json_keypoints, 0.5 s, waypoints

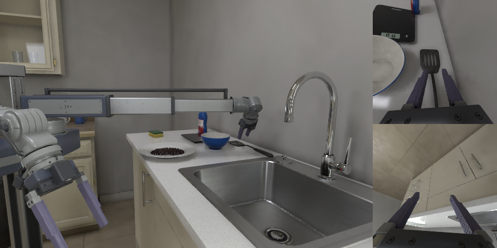R 607 -171 41, 57 0 -82, 0 100 0, 80. L 740 751 64, -28 64 -72, 72 63 28, 37. Camera 938 -457 308, -39 91 -15, 92 40 0
{"right": {"points": [537.8, -170.7, 139.0, 606.8, -220.6, 40.7, 606.9, -120.6, 40.8]}, "left": {"points": [773.1, 674.5, 150.2, 760.3, 769.1, 72.2, 719.3, 733.2, 56.0]}}

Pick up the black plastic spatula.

{"right": {"points": [537.6, -170.5, 139.1, 606.3, -220.5, 40.8, 606.5, -120.5, 40.9]}, "left": {"points": [789.3, 662.2, 130.4, 792.4, 731.9, 30.5, 763.8, 704.0, 18.8]}}
